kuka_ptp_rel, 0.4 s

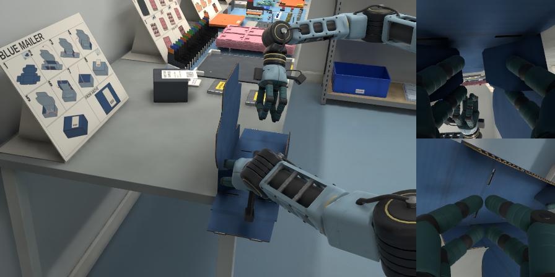R joints 85 62 -90 95 -61 72 93, 480 -200 86, -6 56 -83, -39 75 54, 1, tips 18 -10 129, 19 7 128, -19 7 128, -19 -9 128. L joints 73 54 -93 105 -66 28 34, 497 49 45, 24 -79 -57, 97 20 13, 41, tips 18 28 131, 19 -29 131, -19 -29 131, -19 30 131. Torso joints 617. Base. Camera 400 902 592, 19 -86 -47, -97 -24 4

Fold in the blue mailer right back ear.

R: PTP_REL {A1 -3.98, A2 -11.19, A3 -1.21, A4 -22.70, A5 10.44, A6 -0.09, A7 -0.76}
R: GRIP(14.3)
L: PTP_REL {A1 -0.04, A2 0.04, A3 -0.01, A4 0.05, A5 -0.02, A6 -0.05, A7 -0.03}
L: GRIP(48.8)
L: SET_thumb({thumb_x 0.7, thumb_y 1.4, thumb_z 0.1})
L: SET_ring({ring_x 0.0, ring_y -1.1, ring_z -0.1})
